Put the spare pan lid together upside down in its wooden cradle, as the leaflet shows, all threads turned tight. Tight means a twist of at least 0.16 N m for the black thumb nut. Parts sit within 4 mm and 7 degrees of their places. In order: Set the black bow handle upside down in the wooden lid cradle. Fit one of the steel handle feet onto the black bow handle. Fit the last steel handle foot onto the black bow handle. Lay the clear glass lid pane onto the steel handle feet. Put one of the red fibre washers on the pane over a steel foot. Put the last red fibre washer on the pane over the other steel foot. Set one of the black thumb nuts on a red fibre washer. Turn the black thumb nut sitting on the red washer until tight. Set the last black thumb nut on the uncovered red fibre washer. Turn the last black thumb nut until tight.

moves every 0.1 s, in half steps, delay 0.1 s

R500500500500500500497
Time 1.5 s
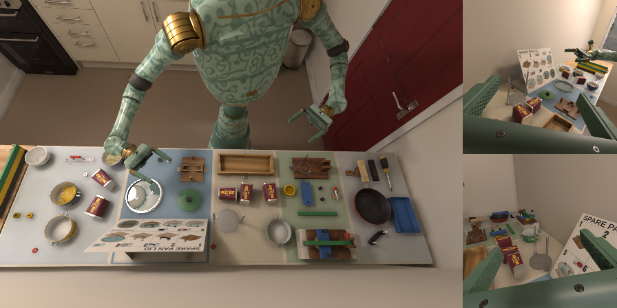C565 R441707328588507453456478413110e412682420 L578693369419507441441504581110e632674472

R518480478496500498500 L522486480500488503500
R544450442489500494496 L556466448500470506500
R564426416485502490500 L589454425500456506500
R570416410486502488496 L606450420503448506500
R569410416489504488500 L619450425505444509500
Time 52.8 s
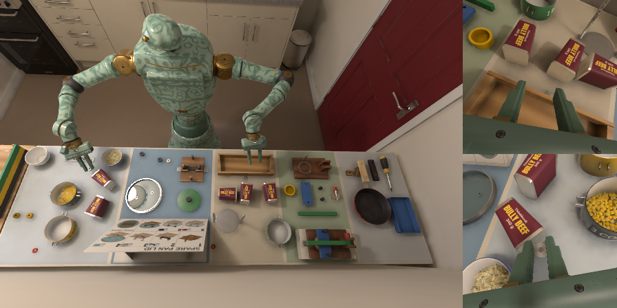C565 R339761349528576441410499457018e307729451 L541752356514572432402500480040e577706451

R617478511500472500500
R619488510500472500500e527530453
R620494511500472500500e534534449
R620498511501474499500
R618498513499474499500
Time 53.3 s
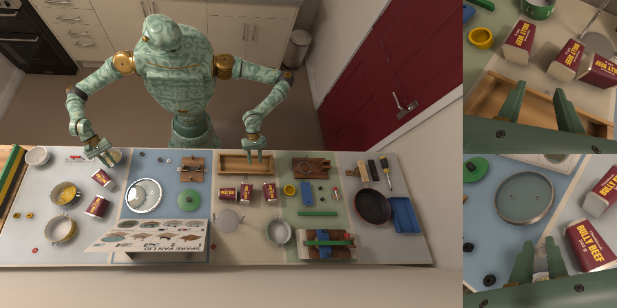C565 R367756351541576449422500437018e313734440 L541752356514572432402500480040e577707451

R617498511499474499500
R616498512500474500500
R618498513500472500500
R618500513500472500500
R616502512501474499500
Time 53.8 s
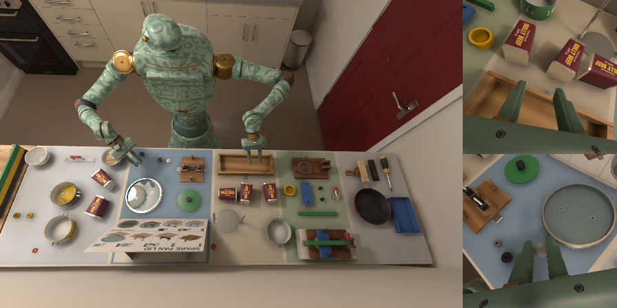C565 R401756355553576462442500419018e325739424 L541752356514572432402500480040e577706451

R616506512501474499500e571518447
R616508512499474499500
R614514514499474499500
R608518514500476500500
R585518511500480500500
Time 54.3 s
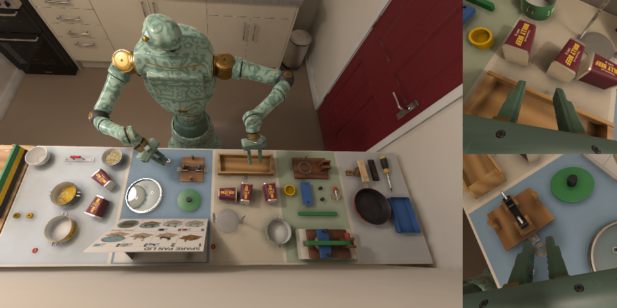C565 R432758358561576476463500407018e344743410 L541752356514572432402500480040e577706451

R559514508499486499500
R528508504
hold
hold
hold
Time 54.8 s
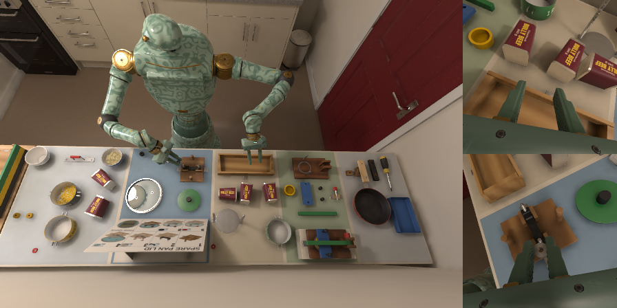C565 R445761359563575482473500404018e354744406 L541752356514572432402500480040e577706451

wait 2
R504502502
R508504500
R510504499
R510504499
R510504499
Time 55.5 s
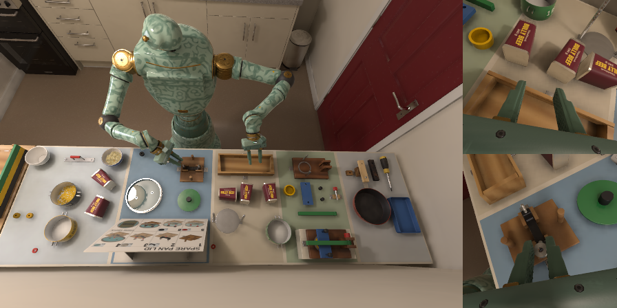C565 R447762359563575482473500404018e355744406 L541752356514572432402500480040e577706451

R510506499
R510504499
R508504500
R508504500
R507506499
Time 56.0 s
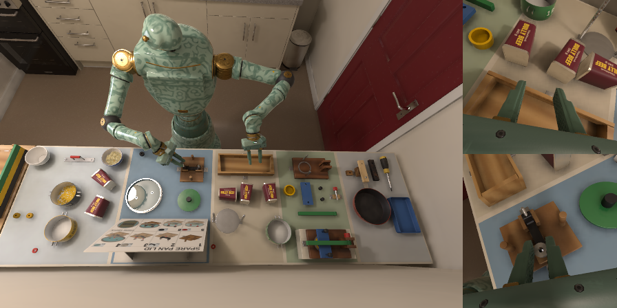C565 R450764359563575482473500404018e357745406 L541752356514572432402500480040e577706451

R507506499
R503506500
R501508501
R499510501
R500510500
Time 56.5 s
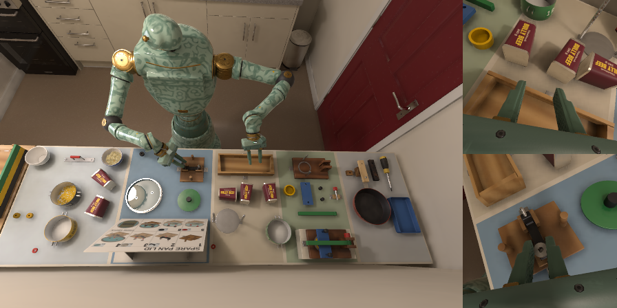C565 R451766359563575482473500404018e358746406 L541752356514572432402500480040e577706451

R500510500
R500510503
R499512501
R499512501
R500510500
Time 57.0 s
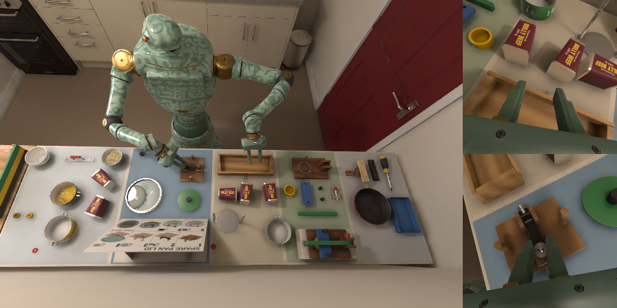C565 R451769359563575482473500404018e358747407 L541752356514572432402500480040e577706451

R500510500e504510504
R500510500e504510504
R500510500e503508503
R499508501e503504503 L500498500
hold
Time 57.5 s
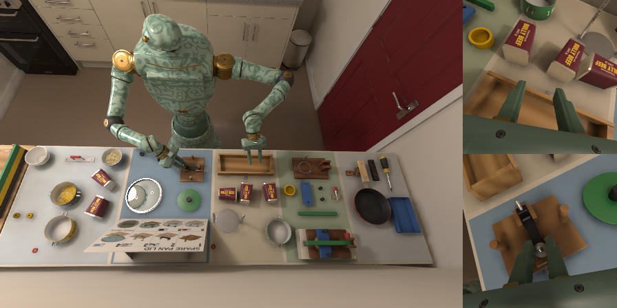C565 R451772358564575482473500404018e359749408 L541752356514572432402500480040e577707451

hold
hold
R501504501501500501515
hold
R500500500500500500500
hold
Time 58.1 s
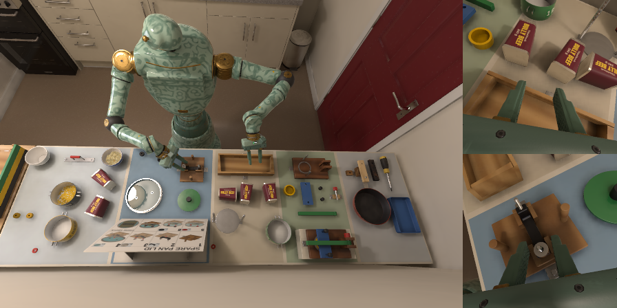C565 R451772359563575483473500404033e359749408 L541752356514572432402500480040e577707451

R499496501
hold
hold
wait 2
R499478501
R494462505500498500500
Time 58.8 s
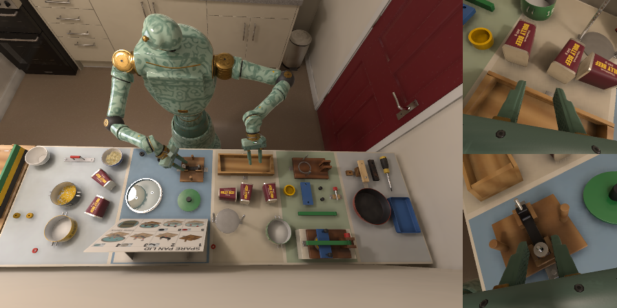C565 R451772359563575482473500404033e359749408 L541751356514572432402500480040e577706451

R467468517499494499500
R442486529499492496510
R440502529499492496500
R455514523500492497500
R468518516500494497500
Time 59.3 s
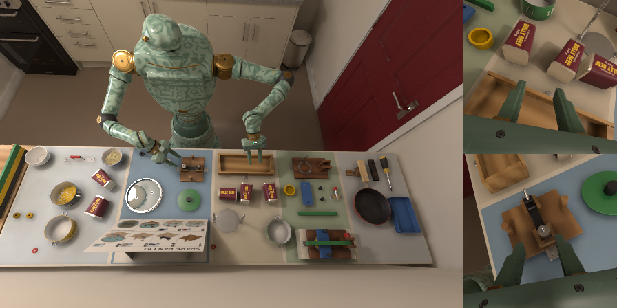C565 R441767363566574485478500403043e349748411 L540751356514572432402500480040e577706451

R473518515500496497500
R460524521500494497500
R447534528500492497500
R450532525499492496500
R465524519500494497500
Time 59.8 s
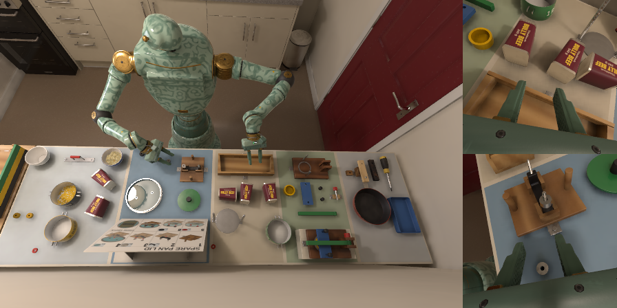C565 R433772368568572488483500402043e339750419 L541752356514572432402500480040e577706451

R481514509
R494504503500498500500
hold
hold
R506512500500500500490
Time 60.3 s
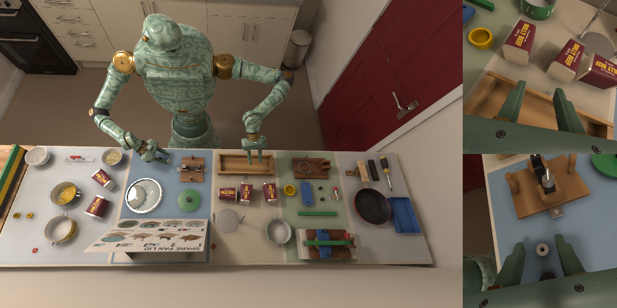C565 R426776371570571490486500401043e335751424 L541752356514572432402500480040e577706451

R508526500
R508528500e512518507
R503522500
R500514500
R499506501
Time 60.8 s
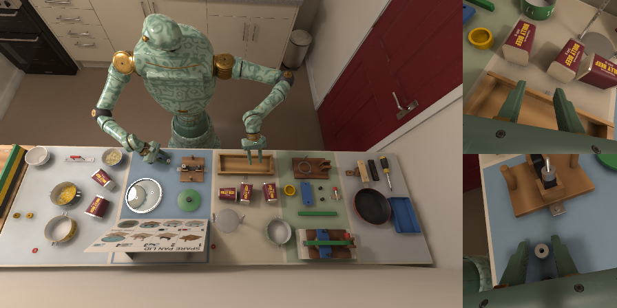C565 R428781371570571491487500401033e337754425 L541752356514572432402500480040e577706451

hold
R500498500500500500481
R500498500
hold
hold
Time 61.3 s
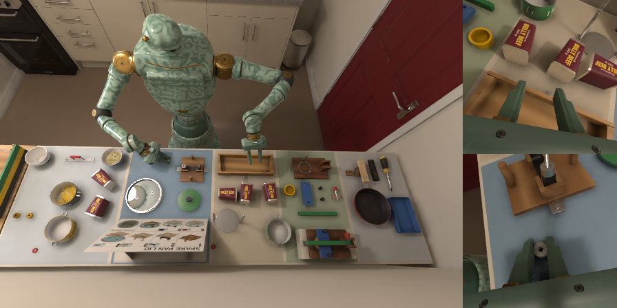C565 R428782371570571491487500401018e337754425 L541752356514572432402500480040e577706451

R499500501500500500495
hold
R500498500
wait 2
R504478507
R514456515
R534452528
R554462537
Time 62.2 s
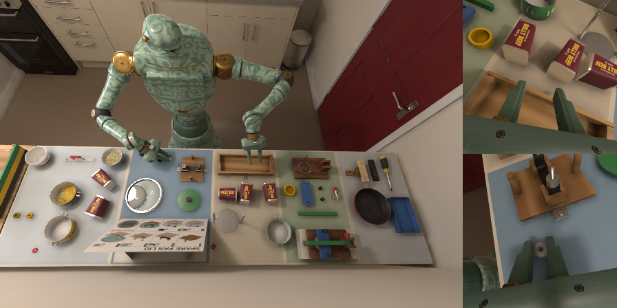C565 R429777372570571490486500401018e337753424 L541751356514572432402500480040e577706451

R550470527
R535476511
R538470497
R550464489
R550466486
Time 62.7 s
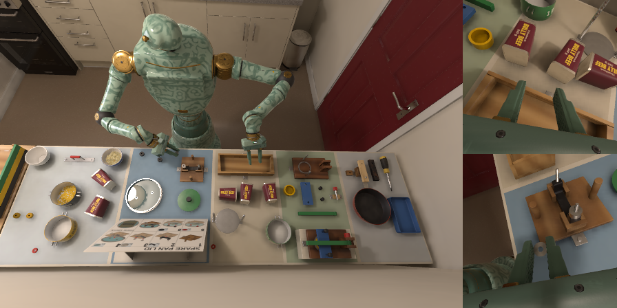C565 R440770377570571491487500401018e343752418 L541751356514572432402500480040e577706451

R543472484
R537478481
R539482477
R555488459e560492471
R568494441e578490466
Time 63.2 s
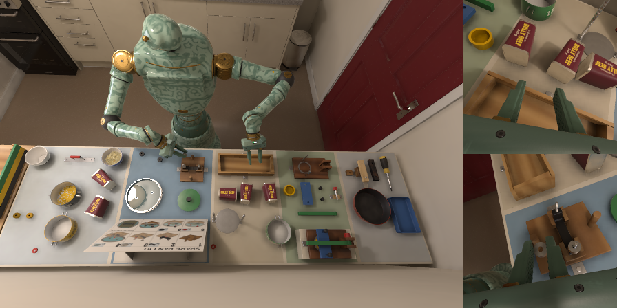C565 R453763371570571491487500401018e354749409 L541751356514572432402500480040e577706451

R560502444
R541506459
R519504479
R504500493
hold
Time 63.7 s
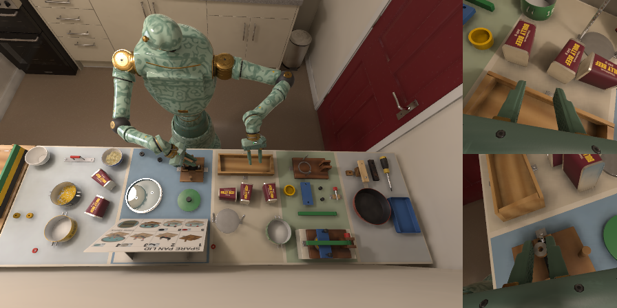C565 R465763360570571491487500401018e369746403 L541751356514572432402500480040e577707451

hold
hold
R504500502
R508502500
R511502498
R511500498
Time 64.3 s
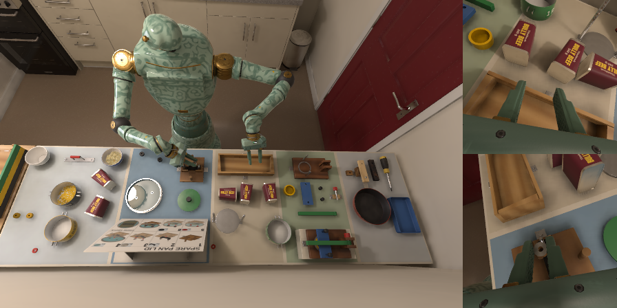C565 R466764360570571490486500401018e370746403 L541751356514572432402500480040e577707451

R511500500
R511500500
R511500498
R511500498
R508502500
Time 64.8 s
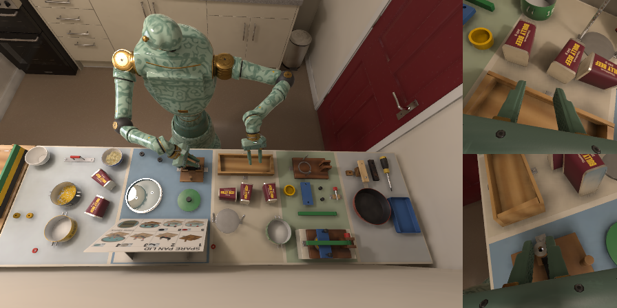C565 R469764359570571490486500401018e373746402 L541752356514572432402500480040e577707451

R506504500
R503506500
R501508499
R500510500
R499510501
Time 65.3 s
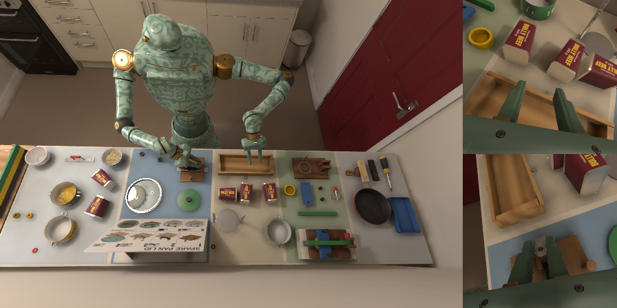C565 R470766359570571490486500401018e374746402 L541752356514572432402500480040e577707451

R499510501
R499510501
R501512501
R500512500
R500510500
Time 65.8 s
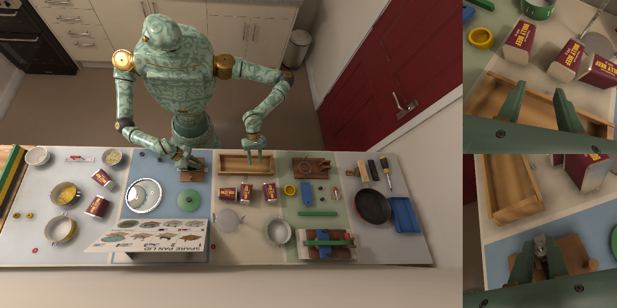C565 R470769359570571490486500401018e374747403 L541752356514572432402500480040e577707451

R499510501
R499510501
R499512501
R500510500
hold
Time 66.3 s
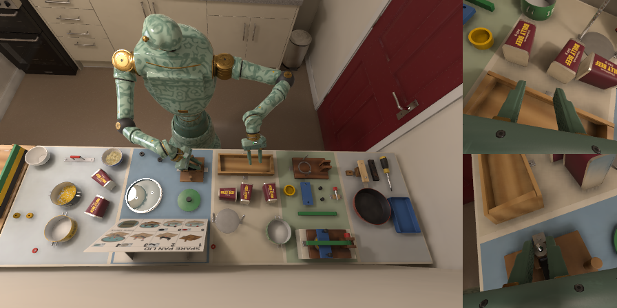C565 R470771359570571490487500401018e374749404 L541751356514572432402500480040e577707451

hold
R500504500500500500515
R499502501
hold
hold
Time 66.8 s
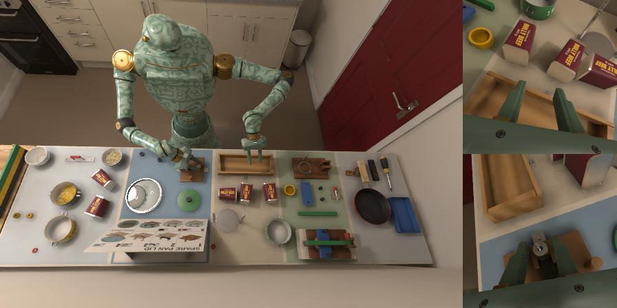C565 R470772359570570490487500401033e374749405 L541752356514572432402500480040e577707451

R501498501
hold
hold
hold
R496474501 L477502496
R486452500500502500500 L452504490
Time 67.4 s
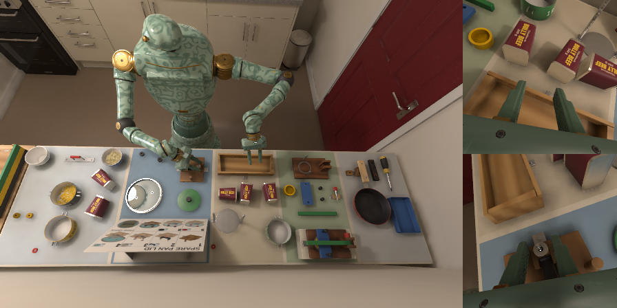C565 R470772359570570490487500401033e374749404 L541752356514572432402500480040e577707451

R452448493500508500500 L423506482
R417454487500514500500e435494506 L403506478e466508411
R394462487500518500500 L390506476499500499500e455510402
R389468486500518500500 L390506476e445510401
R389472486499518499500 L393508477e438510405
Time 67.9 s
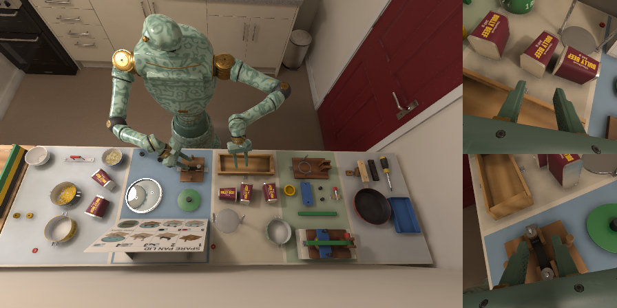C565 R455760356569570484478499403033e362746405 L520753351514572432402500480040e570709433

R387478485501518499511 L395510475500500500490
R387482485501518499500 L393508477
R386486486500518500500 L393510477
R386490486500516500500 L393508477
R386492486500518500500 L393510477
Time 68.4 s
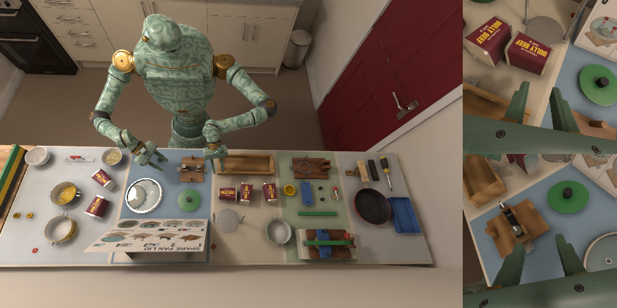C565 R426755352566570472461500408044e341744413 L492756344515571432402500479030e551712409

R386492486500518500500 L393508477
R384494485500518500500e446490548 L393508477
R384494485500518500500 L393508477
R386494486500518500500 L393510477
R387492488500518500500 L396512477497500500500
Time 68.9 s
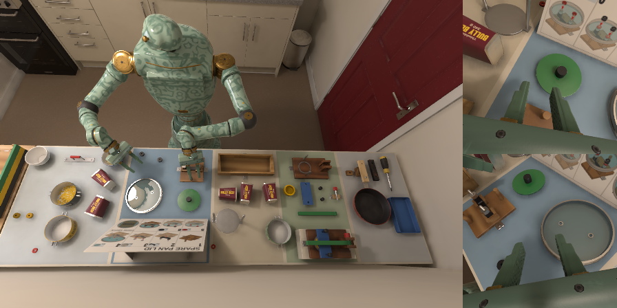C565 R395753348561569462447500415044e325740425 L464759337515572432402500479030e525714395

R387492488500518500500 L396516477
R384492485500518500500 L396524477
R384494485499518499500 L399532477
R386492486499518499500 L406544478
R387492488500518500500e482484525 L417552482
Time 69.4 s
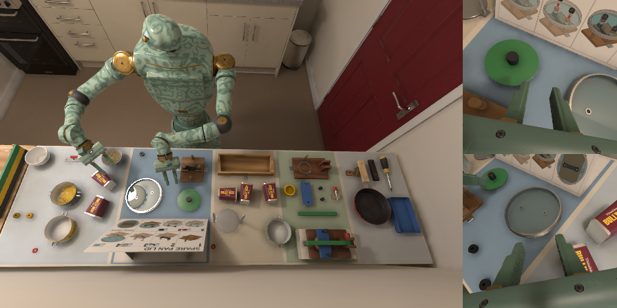C565 R365751344554569452434500425044e314734436 L436764331515571431402500479030e496718391

R387492488500518500500 L440548485
R389494486500518500500 L461536490
R389494486500518500500 L483520494
R393492488500518500500
R414494490499514501500 L501500499
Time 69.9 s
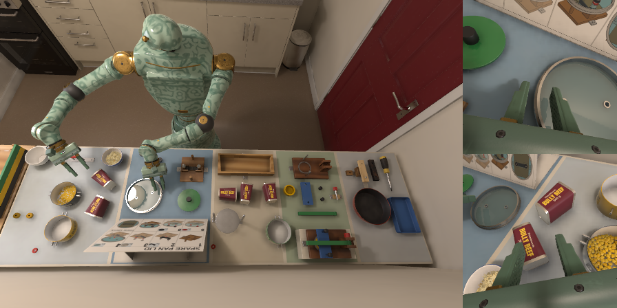C565 R335749340546568444422501437044e310729441 L421775327515571431402500479030e478723396

R439496494499510501500
R469498496
hold
hold
hold
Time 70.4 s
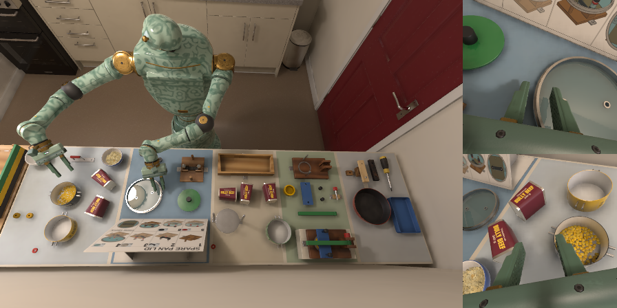C565 R320748338542568440418500443044e310727441 L421775327515571431402500479030e478723396

hold
hold
L501500499
L502502496500502500500
L502504493500504500500
L502506490500504500500
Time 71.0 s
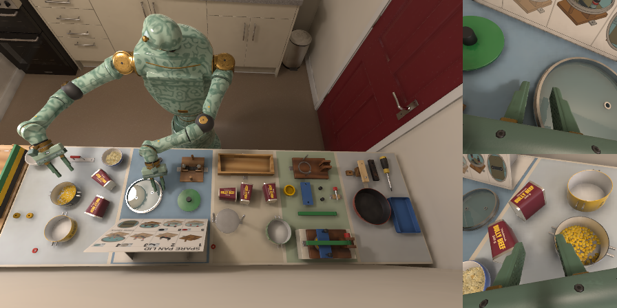C565 R321748338542568440418500443044e310727441 L421775327514571431402500480030e478723396

L502506490500504500500
L500504492500506500500
L503504492
L503506494
L500510500
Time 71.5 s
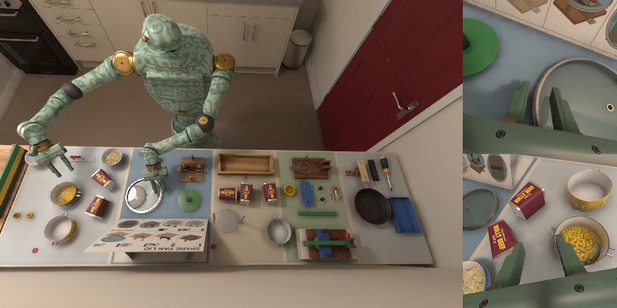C565 R321748338542568440418500443044e310727441 L422777324512571430401500484030e478724396

L499512501
L500510500
L501510501
L501510501
L501512501
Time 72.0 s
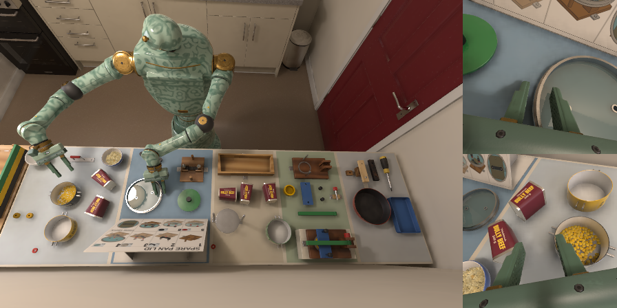C565 R321748338542568440418500443044e310727441 L422780324512571430401500484030e477725396

L501498501
hold
hold
hold
hold
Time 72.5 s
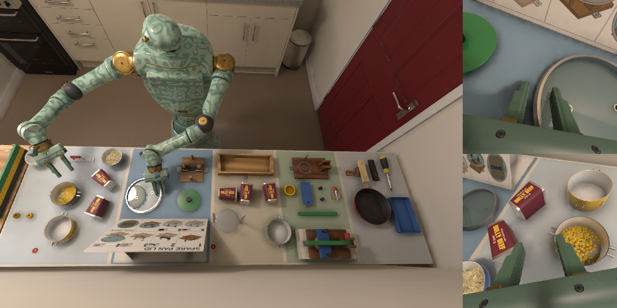C565 R321749338542568440418500443044e310727441 L422780324512571430401500484030e478726396

hold
L500500500
L500498500500500500470
hold
hold
L501502501
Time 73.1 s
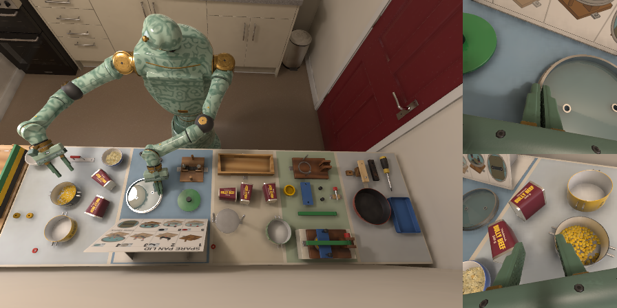C565 R321748338542568440418500443044e310727441 L422780324512571430401500484002e477725396

hold
hold
L508480506500502500500
L518458511500504500500
L542440521499508501500
L564432533499512501500
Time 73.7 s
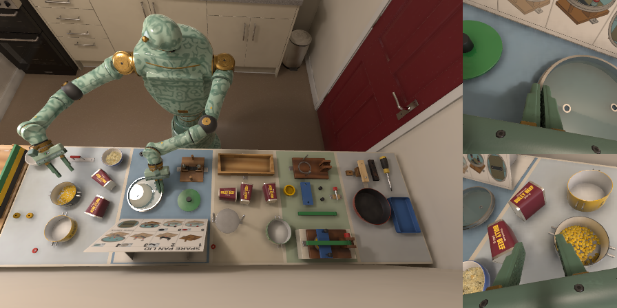C565 R321749338542568440418500443044e310727441 L424775325510571430401501486003e482724395

L579434541499514501500
L583438542499514501500
L581450542501512501500
L576460541500512500500e600472510
L557474532500508500500
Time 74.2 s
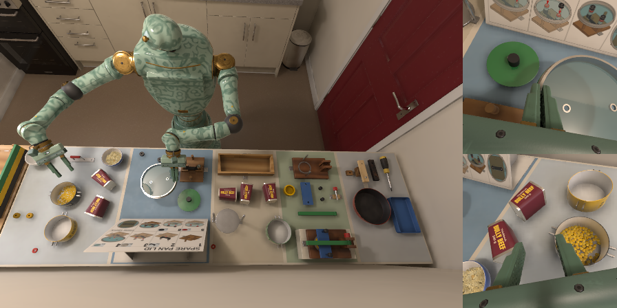C565 R321748338542568440418500443044e310727441 L444761336501571429400500499003e512718392

L540484523499506501500
L538486520500506503500
L547486524500506503500
L567490536500510500500
L585494547500512500500
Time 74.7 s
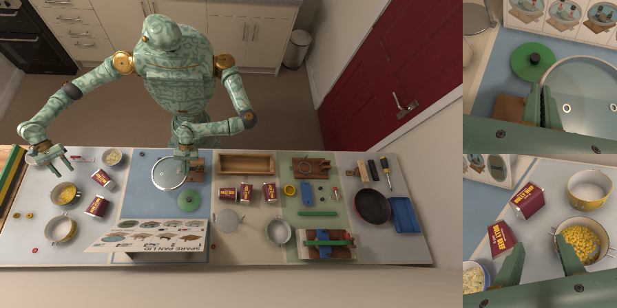C565 R321748338542568440418500443044e310727441 L457757343495571429400500506003e529714396

L593500550500514503500
L590504547500514503500
L572508539500510500500
L549508529500506500500
L524504514
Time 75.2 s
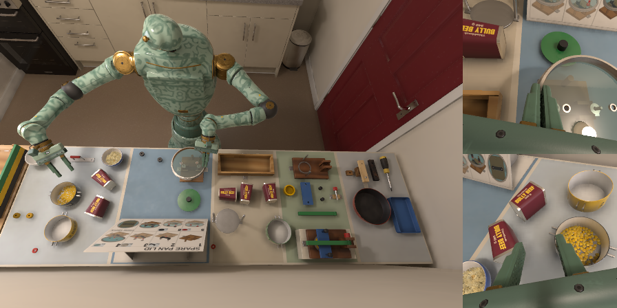C565 R321748338542568440418500443044e310727441 L477758354488571430402500518003e553714412

hold
hold
hold
L497498494501502504500
L495502489501504507500
L496506487
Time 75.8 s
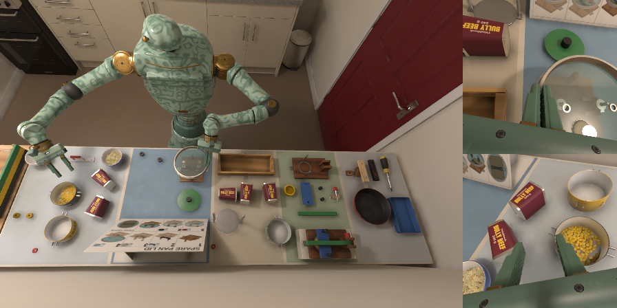C565 R321748338542568440418500443044e310727441 L480759355486571431402500519003e556714415

L497508491
L497504497500500503500
hold
hold
hold
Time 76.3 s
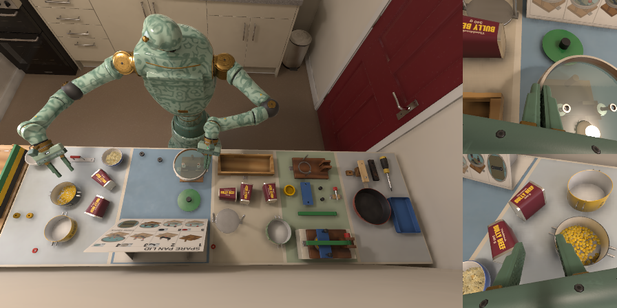C565 R321748338542568440418500443044e310727441 L479761352484571431402498520003e556715414

hold
L501498504501498501500
L501502504
L500506503
L500510503
L500510503
L500510503
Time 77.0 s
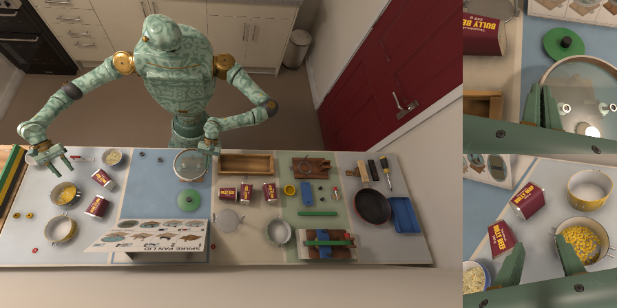C565 R321748338542568440418500443044e310727441 L479762353485571431402498519003e556716414

L500510503
L500508500
L500508500
L500510503
L500508503
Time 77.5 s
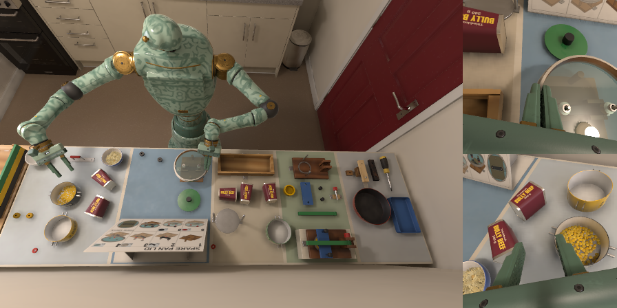C565 R321748338542568440418500443044e310727441 L479765353485571431402498519003e556718415

hold
hold
hold
L501498501500500500527
hold
hold
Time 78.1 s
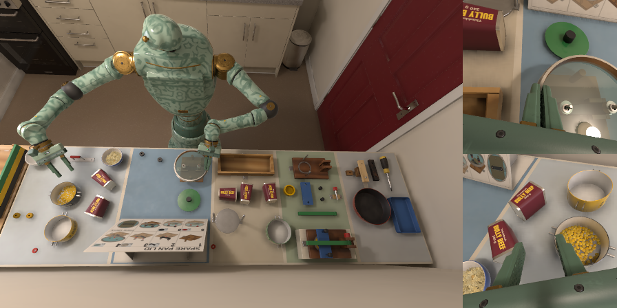C565 R321748338542568440418500443044e310727441 L479767353484571432402497519011e556718415

hold
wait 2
L500484500496502498500
L503470500493504496500
L506466500487510498500
L506470500483514502500
